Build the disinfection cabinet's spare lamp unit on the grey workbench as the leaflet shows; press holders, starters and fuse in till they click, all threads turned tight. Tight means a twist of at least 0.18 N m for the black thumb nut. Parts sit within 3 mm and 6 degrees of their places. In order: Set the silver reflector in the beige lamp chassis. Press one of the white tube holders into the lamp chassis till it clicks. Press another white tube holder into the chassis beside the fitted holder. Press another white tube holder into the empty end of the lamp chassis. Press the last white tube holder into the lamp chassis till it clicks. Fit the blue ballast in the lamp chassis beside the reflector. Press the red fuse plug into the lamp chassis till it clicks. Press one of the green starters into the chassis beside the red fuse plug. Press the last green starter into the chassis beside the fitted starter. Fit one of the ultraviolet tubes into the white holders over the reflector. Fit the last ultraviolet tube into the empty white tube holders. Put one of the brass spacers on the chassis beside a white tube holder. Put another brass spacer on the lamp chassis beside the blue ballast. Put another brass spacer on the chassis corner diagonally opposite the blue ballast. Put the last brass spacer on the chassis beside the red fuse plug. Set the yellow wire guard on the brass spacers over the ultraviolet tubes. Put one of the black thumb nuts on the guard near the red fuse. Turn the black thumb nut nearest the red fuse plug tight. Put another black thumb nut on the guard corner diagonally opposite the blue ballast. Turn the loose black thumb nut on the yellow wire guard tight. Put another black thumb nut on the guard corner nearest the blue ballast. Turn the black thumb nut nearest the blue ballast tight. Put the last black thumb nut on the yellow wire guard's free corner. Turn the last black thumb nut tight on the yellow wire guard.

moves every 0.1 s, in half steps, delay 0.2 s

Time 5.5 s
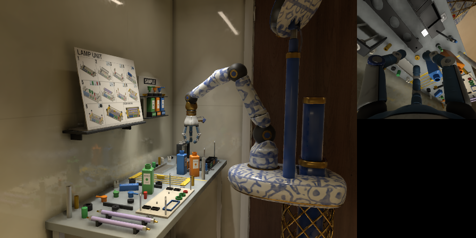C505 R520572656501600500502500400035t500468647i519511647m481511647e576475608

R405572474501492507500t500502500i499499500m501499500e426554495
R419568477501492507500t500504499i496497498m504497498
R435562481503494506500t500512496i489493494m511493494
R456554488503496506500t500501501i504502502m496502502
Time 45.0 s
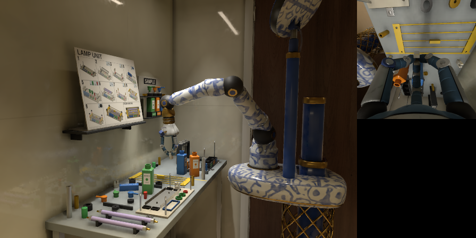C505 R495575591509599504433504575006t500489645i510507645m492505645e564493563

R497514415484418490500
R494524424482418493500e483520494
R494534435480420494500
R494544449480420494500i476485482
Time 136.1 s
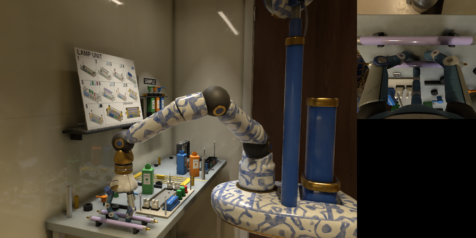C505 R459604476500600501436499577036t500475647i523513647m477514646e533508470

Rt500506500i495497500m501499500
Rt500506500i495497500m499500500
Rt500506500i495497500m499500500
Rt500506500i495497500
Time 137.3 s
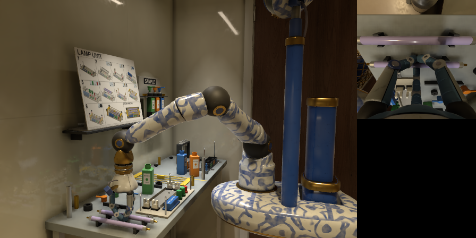C505 R459604476500600501436499577012t500494648i507505648m477513647e533508470

Rt500511493i487492490m515491493
R500498500t500511494i487492491
R500494500
R500484500
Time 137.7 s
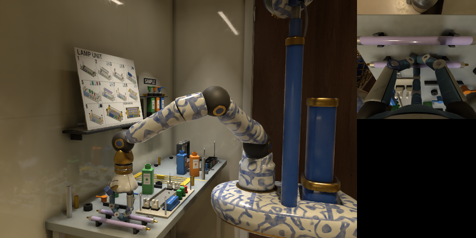C505 R459604476500600501436499577008t500495646i506504646m480512646e533508470

R500476500
R501472501
R501474501
R500484500
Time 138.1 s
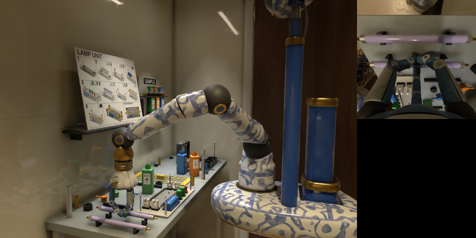C505 R459601476500600501436499577008t500495646i506504646m480512646e534506470

hold
hold
hold
R503480506500498500500
R507460510500490500500
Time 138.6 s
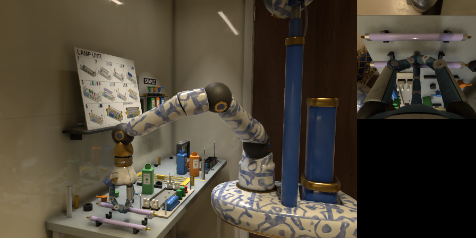C505 R459598476500600501436499577008t500495646i506504646m480512646e535505471

R519446527503474500500
R531444545504458501500
R544444563504442501500e544434535
R553448578506432503500e551428548
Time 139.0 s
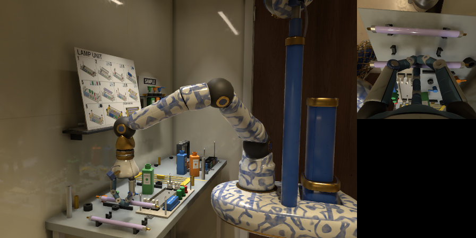C505 R461591479499600502429498571008t500495646i506504646m480512646e537500473

R557462590506424506500e554426562
R560480599506422506500
R557500602509420506500
R551516599509420506500
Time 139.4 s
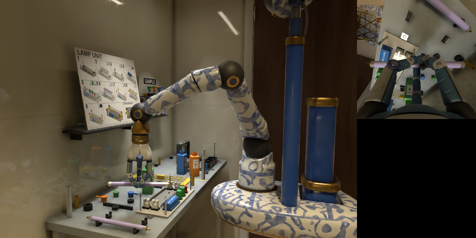C505 R471581495495600504405494531008t500495646i506504646m480512646e548485484

R546526596511422503500
R539530589514426500500
R531534576513434499500
R523538562511446497500
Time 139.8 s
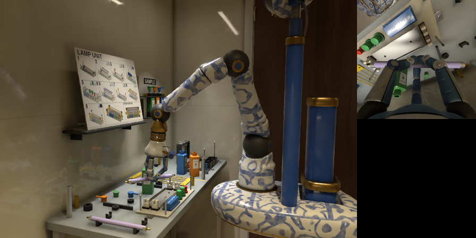C505 R482583515489599504404491474008t500495646i506504646m480512646e555475500

R514540540508466497500
R507538518504484499500
R503524506
R500508503500498500500
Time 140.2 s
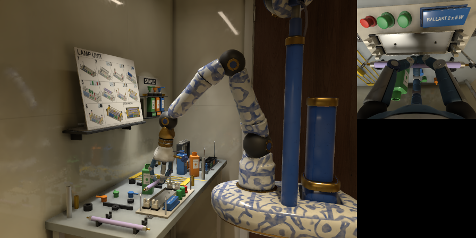C505 R487591529489599507421496439008t500495646i506504646m480512646e552474506

hold
R500500500
hold
R500500500504502499500
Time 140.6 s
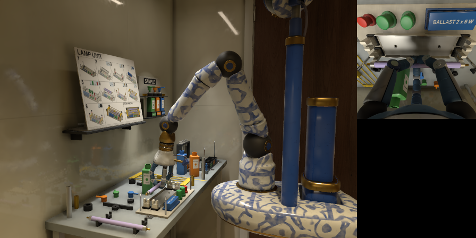C505 R487595529489599507423496436008t500495646i506504646m480512646e550475506

R500502500508502497500
R500508497
R501514499e490510484
R501514499e491508489
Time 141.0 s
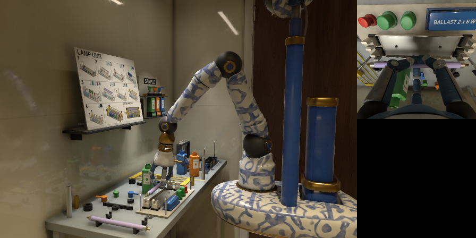C505 R487595529490599511422499437008t500495646i506504646m480512646e549476505

R499510496
R497508497
R499508499
R500512500497500500500
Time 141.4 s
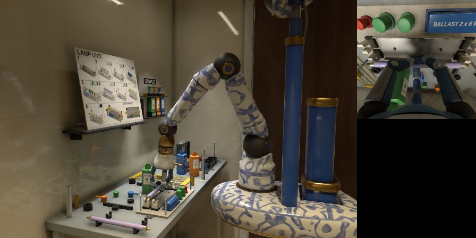C505 R487598529490599511422499437008t500495646i506504646m480512646e547477502

R501514501496500501500
R500514503494500503500
R500512503
R501508501
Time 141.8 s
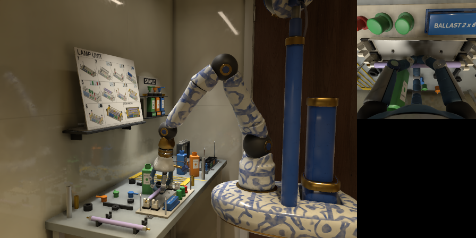C505 R487601529490599509422498437008t500495646i506504646m480513646e545478503

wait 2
R500500500t500508496i490494494m510493496
R499498501t500503499i497498498m504498499
Rt500499500i501500500m499500500
R497498500t500499500i501501500m499501500
R497498500t500498500i501501500m498501500
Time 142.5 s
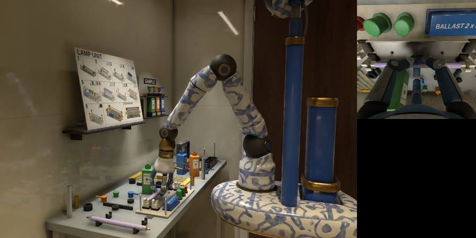C505 R487602529489599508422497437010t500494647i507504646m479513647e544478504

R496496501t500498499i501501499
R496492501t500493500i506504500m495503500
R496488501t500482500i514509500m491505500
R497482503t500474499i521513500m487507500
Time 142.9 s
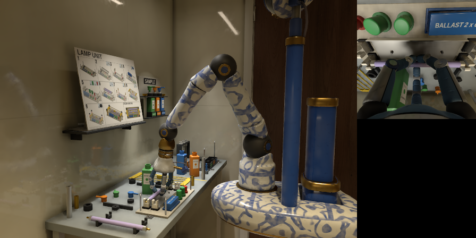C505 R487601529489599508422497437014t500491646i509504646m477514647e544478504

R499476501t500478499i517510500m489506500
R493464490497506500500t500491500i508505501m494503500
R487454476497516500500t500500501i501501501m499500500
R477456449494532500500t500504501m502498500
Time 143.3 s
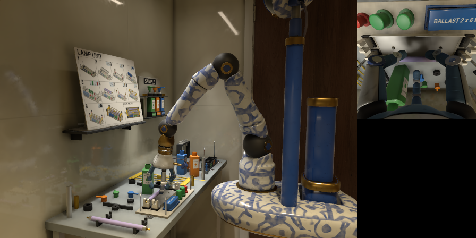C505 R486597529489599508422496437055t500466646i527516646m465521647e547477505

R466462424493546499500i499499500m503498500
R456470405492558497500m504498500e494522438
R451476396492566497500m504498500e486532427
R450486391492572497500m505497500e478542428
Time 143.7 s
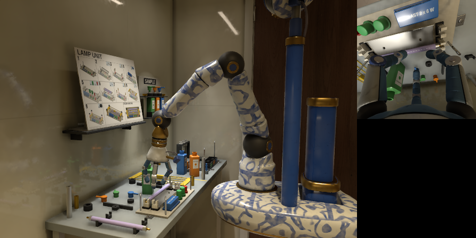C505 R481588517491599507408494460051t500469647i527516647m466519647e551476501

R447496391490574496500m505497500e470550431
R446506393490574496500e463560432
R446514393492576497500e462566437
R447522397493576496500e460574444
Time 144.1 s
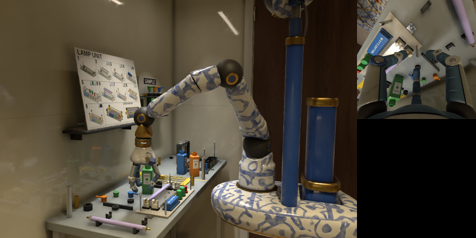C505 R470585494496600505401495512047t500469647i527516647m472516647e546485485

R447526400494574497500e459576451
R453530414496564499500e463570461
R461532428497554500500
R474536455497536500500
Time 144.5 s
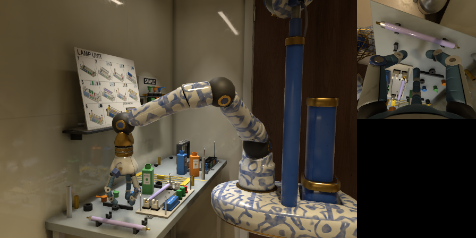C505 R459590472500600503421499561046t500469647i527516647m473516647e538500472

R486538480496518501500
R493526496
R497508500499502501500
hold
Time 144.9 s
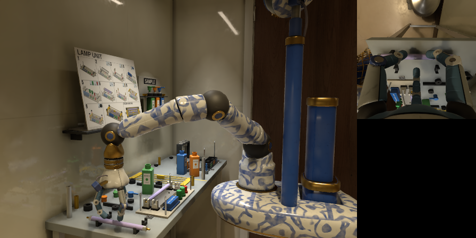C505 R454597464501600501436499577046t500469647i527516647m473516647e532511468

hold
R501500501
hold
R500508500
R500522500
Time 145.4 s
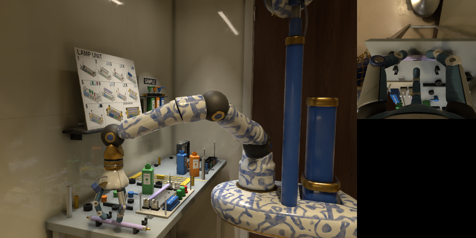C505 R454598464500600501436499577046t500469647i527516647m473516647e532511468

R500532500
R501530501
R499520501
R499508501
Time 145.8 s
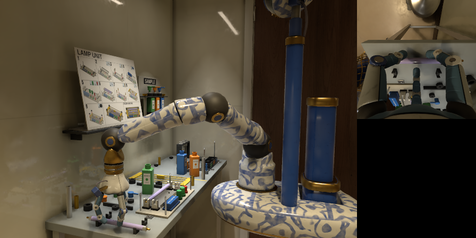C505 R454602463500600501436499577046t500469647i527516647m473516647e531513467

R500502500
hold
hold
Rt500506500i495497500m505497500
hold
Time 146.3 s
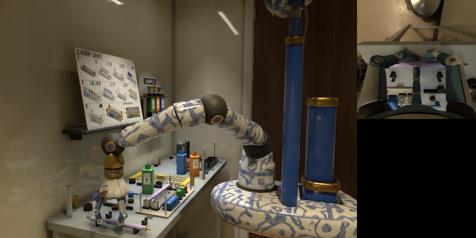C505 R454605464500600501436499577046t500469647i527516647m473516647e531514467

Rt500506500i495497500m505497500
Rt500506500i495497500m505497500
Rt500506500i495497500m505497500
Rt500506500i495497500m501499500
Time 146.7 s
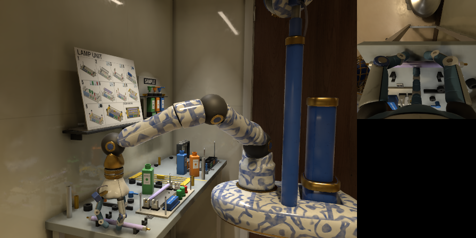C505 R454605464500600501436499577035t500476647i522513647m478513647e531514467

Rt500506500i495497500
Rt500506500i495497500m500500499
Rt500506500i495497500
Rt500506499i495497499
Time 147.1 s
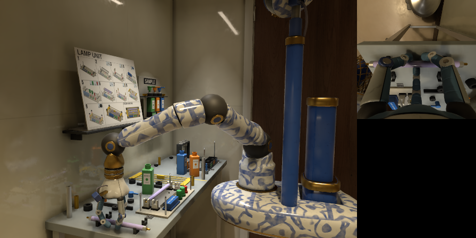C505 R454605464500600501436499577025t500483647i517510647m479512647e531514467

Rt500506500i495497500
Rt500505500i495497500
Rt500505500i495497500
Rt500501500i495497500
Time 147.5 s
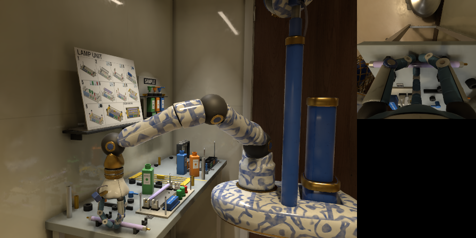C505 R454605464500600501436499577016t500490647i511506647m478512647e531514467

Ri495497500
Rt500504498i496498497m505497498
Rt500509496i491495494m510494496
Rt500512493i487493490m515491493
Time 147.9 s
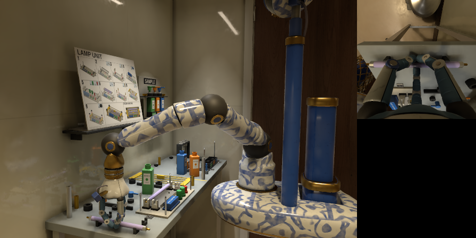C505 R454605464500600501436499577012t500491647i507504648m478513647e531514467

R500498500t500511494
R500496500t500511494i487492491m514491493
R500490500
R501480501
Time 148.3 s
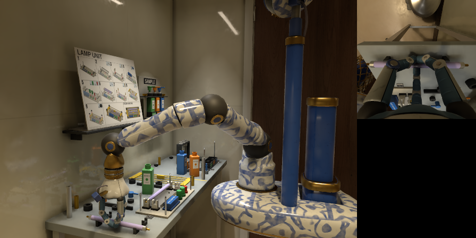C505 R454604464500600501436499577008t500494646i506504646m480512646e531514467

R501474501
R500472500
R499478501
hold
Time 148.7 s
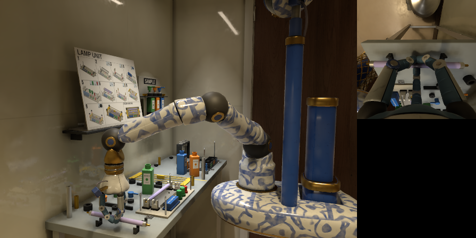C505 R454600464500600501436499577008t500494646i506504646m480512646e532512468

hold
hold
R506480506500506500500e508494497
R511462517500514500500
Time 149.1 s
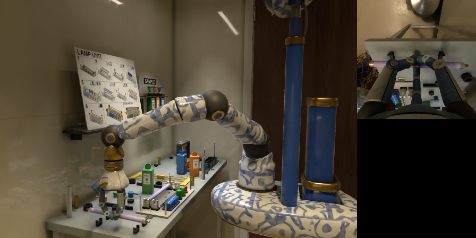C505 R454598464500600501436499577008t500494646i506504646m480512646e532511468

R526458539501530501500
R540464565501550501500
R554468585500566503500
R560472599499576504500e554450505
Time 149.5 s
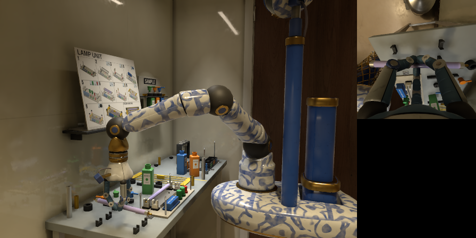C505 R458592470499600501449498586008t500494646i506504646m480512646e535507468

R564478606497578506500e552456507
R564484609496578507500e548458511
R564492611496576507500e538462515
R563500610494576506500e527470515
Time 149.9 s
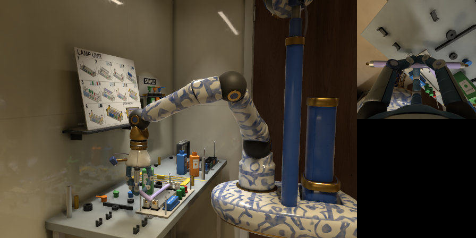C505 R470586490495600500500500600008t500494646i506504646m480512646e546496470

R560506610496574504500e516482515
R557510607497570503500e504492510
R551516596501560501500
R541522580503550500500
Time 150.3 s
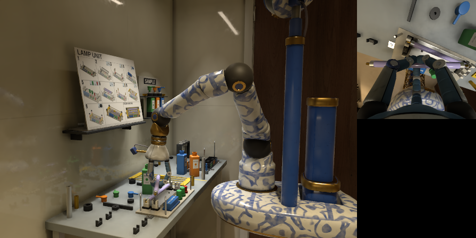C505 R483586513489599499552506585008t500494646i506504646m480512646e552489474

R526530554503534500500
R513536527500516500500
R506526511500506500500
hold
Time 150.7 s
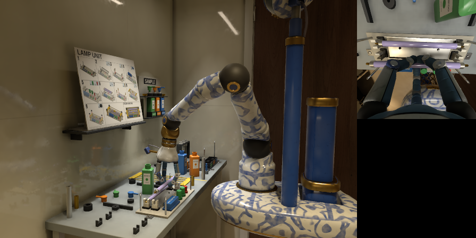C505 R491591527489599502575507565008t500494646i506504646m480512646e549489476

hold
hold
R500500500506500497500
R500502500508500497500
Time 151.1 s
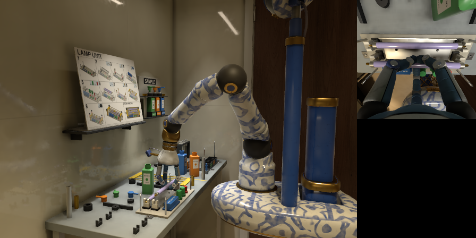C505 R491594528489599502576507564008t500494646i506504646m480512646e547490476

R500508500507500499500
R500512500
R499512499
R499510496
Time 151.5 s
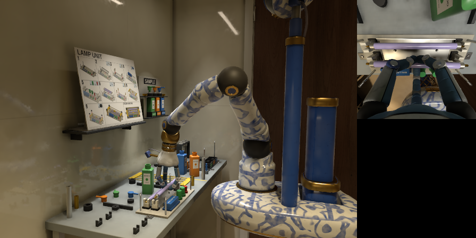C505 R491595528490599507576503564008t500494646i506504646m480512646e547492474

R500508497
R500510500
R500512500497500500500
R501514501496498501500
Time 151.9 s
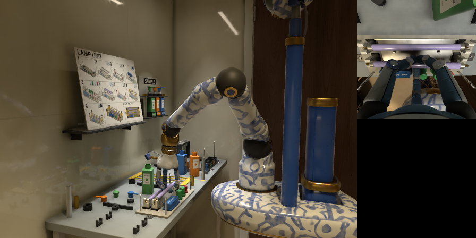C505 R491597527490599507576503564008t500494646i506504646m480512646e546493474

R501514501494500503500
R501512501
R501508501499500501500
hold
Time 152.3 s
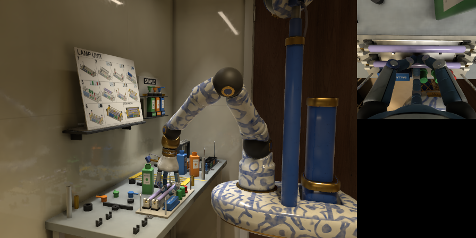C505 R491600527489599504576506564008t500494646i506504646m480512646e544492476

hold
R500498500t500510495i488493492m514492494
Rt500504497i494496495m511494496
R501498499t500491500i506503499m504497499
Rt500483500i514508500m500499500
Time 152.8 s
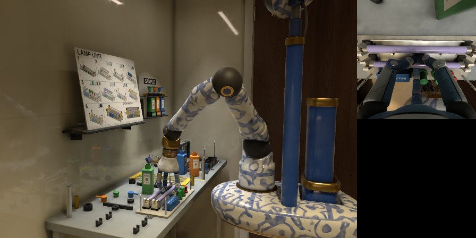C505 R491601528488599504576506565008t500494646i506504646m480512646e544492476

R503496500t500483501i515509501m499500500
R503496500t500485500i514509501
R503492500t500495500i506504501
R503488500t500499500i501501500
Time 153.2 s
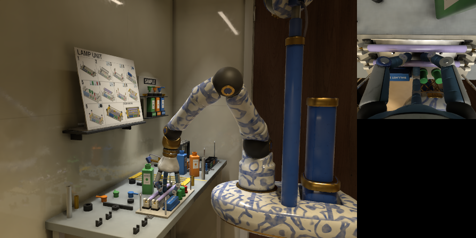C505 R491600527488599504576506565029t500478646i518510646m479511646e544492476

R504482499t500502500
R501476499500498500500
R492468497501488501500t500501500
R480464494503474503500
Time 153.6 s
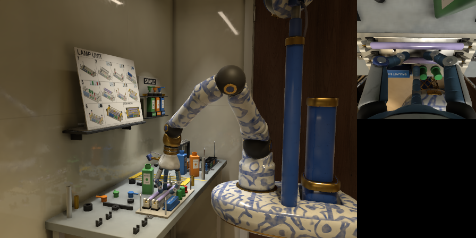C505 R492597527488599504576507565033t500475646i522512646m479512646e546491476

R465470490507454504500e510488510
R453482487511438508500e501490513
R443490486516428510500
R441492486517422511500
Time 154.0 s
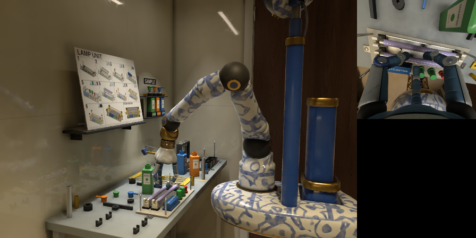C505 R486591526485599504558505582033t500476646i521512646m479512646e550488478

R439494485520420511500
R439494485521420510500
R439496482524420510500
R438496483524420510500
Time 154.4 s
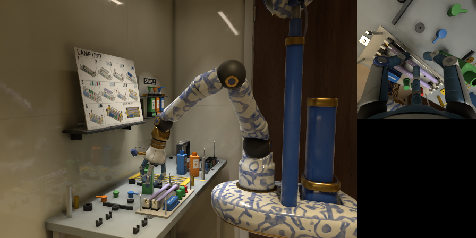C505 R474590523476597506505495600033t500476646i521512646m479512646e548486482

R441496483527422510500e483500517
R439494485528424508500e482504513
R439496482531422508500e480504514
R439496485531424508500
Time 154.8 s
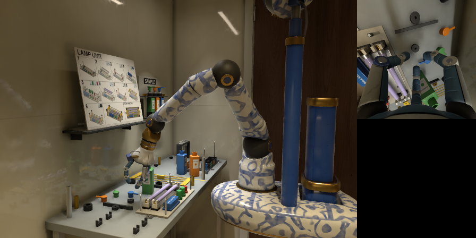C505 R460589519467594508450476583033t500476646i521512646m479512646e544485486

R439496485534424508500
R441496483537426508500
R441496483538426507500
R441494483538426507500
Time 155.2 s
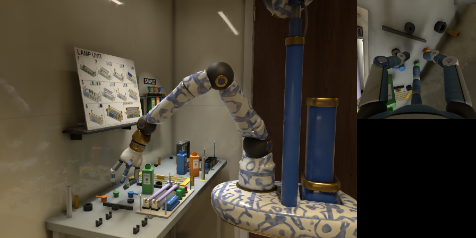C505 R447588516458590509417458537033t500476646i521512646m479512646e539487490

R439496485541428507500
R439496485544430507500
R438496483545430505500
R438496483545430505500
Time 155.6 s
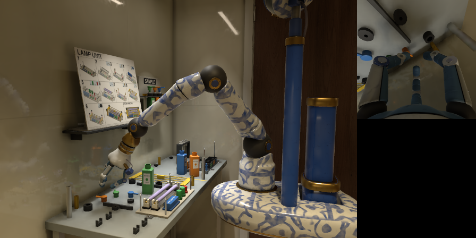C505 R434588512450586511415453477033t500476646i521512646m479512646e534489493

R441498483548434505500
R442500485548436505500
R448504485544442504500
R453508490538452504500
